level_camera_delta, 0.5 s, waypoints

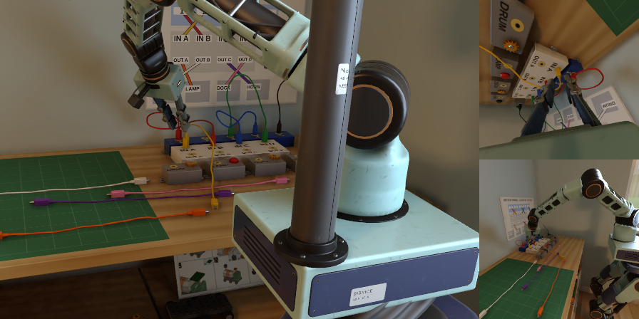R -132 389 1343, 22 79 57, -93 0 36, 24. Base. Camera 501, 2 34 94, 100 -6 0

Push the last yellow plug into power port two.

R511471455464487512521
